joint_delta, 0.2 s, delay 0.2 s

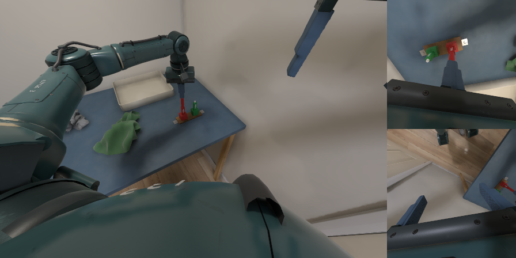R joints 140 32 -99 104 -45 98 -109, 334 -104 440, 0 0 -100, 0 100 0, 110. L joints 86 37 -88 70 87 -89 55, 570 253 156, 1 0 -100, -37 93 0, 0. Torso joints 410. Base. Head 20 50. Camera 99 25 534, 61 22 -76, 34 -94 0

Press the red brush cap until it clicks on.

R500500500502500499502500 L510550494565510489539501 T501 B500500500 E499500
